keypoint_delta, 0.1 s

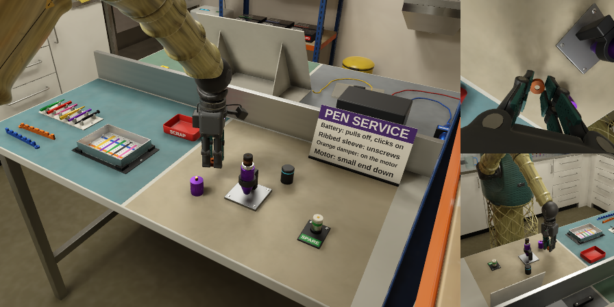R -41 576 828, -1 100 -1, -11 -1 -99, 24. Base. Camera 632, 0 56 83, 100 -1 0

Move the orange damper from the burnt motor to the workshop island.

R500520499499500496500500505
